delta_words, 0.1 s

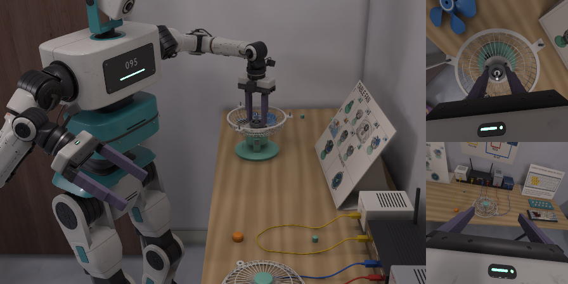R -208 592 954, 81 55 -19, -18 -9 -98, 128. L 124 785 1707, 0 100 0, 82 0 -57, 49. Base. Camera 917, -2 45 89, 100 5 0

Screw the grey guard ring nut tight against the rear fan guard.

R right 0 L left 1 down 1 near 1 cw 27 close 11 B500500500
